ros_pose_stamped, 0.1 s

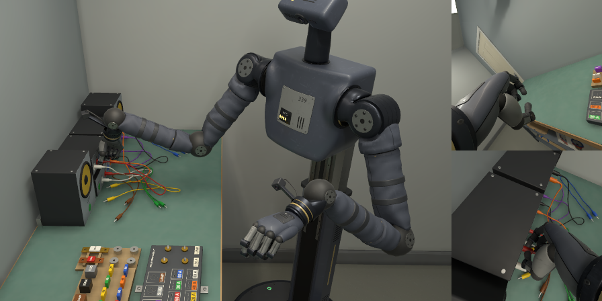R 499 -561 115, 47 2 -88, -61 -72 -34, 0, tips 15 36 105, 18 57 108, 7 46 63, -10 43 56, -22 42 51. L 525 262 264, 58 0 -82, -82 0 -58, 9, tips 18 -30 106, 18 -65 108, 7 -43 74, -10 -40 66, -21 -39 59. Base. Camera 1036 760 929, -57 -66 -48, -76 64 2
right_pose: {position: {x: 0.4994, y: -0.5608, z: 0.1149}, orientation: {x: -0.901, y: 0.361, z: -0.220, w: 0.100}}
right_gripper: {position: 0.0000}
right_thumb: {thumb_x: 0.0146, thumb_y: 0.0361, thumb_z: 0.1053}
right_index: {index_x: 0.0184, index_y: 0.0566, index_z: 0.1083}
right_middle: {middle_x: 0.0068, middle_y: 0.0456, middle_z: 0.0625}
right_ring: {ring_x: -0.0101, ring_y: 0.0434, ring_z: 0.0556}
right_little: {little_x: -0.0219, little_y: 0.0416, little_z: 0.0508}
left_pose: {position: {x: 0.5249, y: 0.2620, z: 0.2645}, orientation: {x: -0.675, y: 0.673, z: -0.216, w: 0.213}}
left_gripper: {position: 0.0094}
left_thumb: {thumb_x: 0.0176, thumb_y: -0.0297, thumb_z: 0.1062}
left_index: {index_x: 0.0175, index_y: -0.0647, index_z: 0.1076}
left_middle: {middle_x: 0.0065, middle_y: -0.0435, middle_z: 0.0741}
left_ring: {ring_x: -0.0097, ring_y: -0.0401, ring_z: 0.0661}
left_little: {little_x: -0.0210, little_y: -0.0386, little_z: 0.0592}
base: {forward: 0.0000, left: 0.0000, turn_left: 0.000}

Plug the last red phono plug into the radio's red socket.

right_pose: {position: {x: 0.4967, y: -0.5591, z: 0.1147}, orientation: {x: -0.901, y: 0.359, z: -0.220, w: 0.101}}
right_thumb: {thumb_x: 0.0147, thumb_y: 0.0345, thumb_z: 0.1054}
right_middle: {middle_x: 0.0068, middle_y: 0.0457, middle_z: 0.0625}
right_ring: {ring_x: -0.0100, ring_y: 0.0430, ring_z: 0.0556}
right_little: {little_x: -0.0215, little_y: 0.0415, little_z: 0.0511}
left_pose: {position: {x: 0.5277, y: 0.2591, z: 0.2637}, orientation: {x: -0.675, y: 0.674, z: -0.214, w: 0.213}}
left_index: {index_x: 0.0173, index_y: -0.0644, index_z: 0.1075}
left_middle: {middle_x: 0.0065, middle_y: -0.0436, middle_z: 0.0743}
left_ring: {ring_x: -0.0097, ring_y: -0.0402, ring_z: 0.0655}
left_little: {little_x: -0.0212, little_y: -0.0388, little_z: 0.0588}
base: {forward: 0.0001, left: 0.0000, turn_left: 0.000}
